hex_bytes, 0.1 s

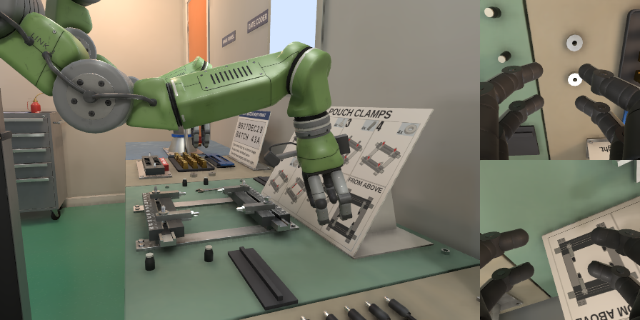R 162 192 551, 26 96 11, 3 -12 99, 54, tips 18 -35 135, 18 35 134, -18 35 135, -18 -34 134. L -141 144 1142, 0 100 0, -25 1 97, 33, tips 18 25 147, 18 -24 147, -18 -24 146, -18 25 147. Base. Camera 273, 0 18 98, 100 -1 0

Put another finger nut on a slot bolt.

7606E18077E073571E92F800800800800800800800800800800800800800800800800800800BAE800800800800800800800800800800800800800800800
